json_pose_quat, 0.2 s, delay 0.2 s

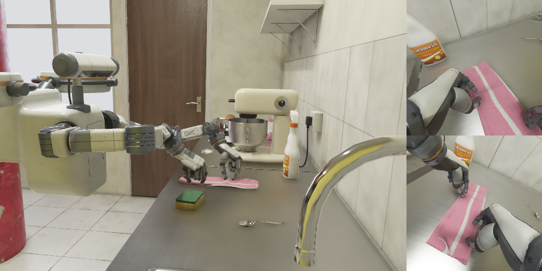R 438 102 927, 2 26 -97, 100 -10 -1, 21, tips 15 22 124, 15 72 126, 7 43 74, -10 40 66, -21 39 59. L 562 171 925, -7 -44 -89, -99 12 2, 5, tips 16 -32 124, 16 -62 125, 6 -43 72, -10 -41 65, -21 -40 58. Camera 610 -1075 1333, -12 97 -19, 99 13 2
{"right": {"position": [0.438, 0.102, 0.927], "rotation": [0.090, -0.734, -0.666, -0.094], "gripper": 0.021, "thumb": [0.015, 0.022, 0.124], "index": [0.015, 0.072, 0.126], "middle": [0.007, 0.043, 0.074], "ring": [-0.010, 0.040, 0.066], "little": [-0.021, 0.039, 0.059]}, "left": {"position": [0.562, 0.171, 0.925], "rotation": [0.179, 0.647, -0.727, 0.146], "gripper": 0.005, "thumb": [0.016, -0.032, 0.124], "index": [0.016, -0.062, 0.125], "middle": [0.006, -0.043, 0.072], "ring": [-0.010, -0.041, 0.065], "little": [-0.021, -0.040, 0.058]}}

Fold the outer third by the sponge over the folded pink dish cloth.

{"right": {"position": [0.443, 0.119, 0.932], "rotation": [0.102, -0.733, -0.665, -0.105], "gripper": 0.020, "thumb": [0.015, 0.021, 0.124], "index": [0.015, 0.071, 0.125], "ring": [-0.010, 0.040, 0.065]}, "left": {"position": [0.566, 0.169, 0.923], "rotation": [0.179, 0.647, -0.727, 0.145], "gripper": 0.018, "thumb": [0.015, -0.023, 0.124], "index": [0.015, -0.071, 0.125], "middle": [0.007, -0.043, 0.074], "little": [-0.021, -0.039, 0.059]}}
